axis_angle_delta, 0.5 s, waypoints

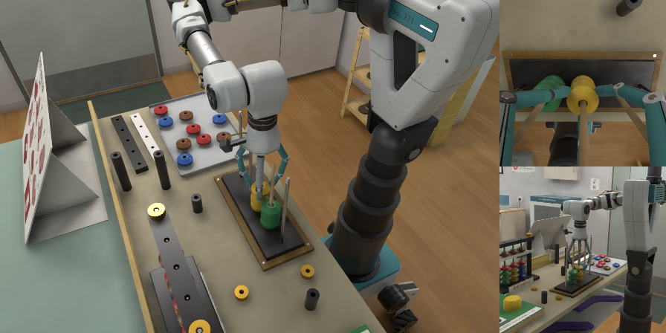R 335 -55 94, -1 -1 -100, -50 -87 1, 39, tips 0 -26 198, 22 13 199, -23 13 199. Base. Camera 607 465 765, -30 -63 -71, -91 42 0

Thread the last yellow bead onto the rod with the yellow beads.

position: 0.0 0.1 -0.7; rotation: 0.71 -0.70 -0.07 0.2; gripper: 2.6; thumb: 0.0 -0.1 0.0; index: 0.0 0.0 0.1; middle: 0.0 0.0 0.1
base: 0.0 -0.1 0.0
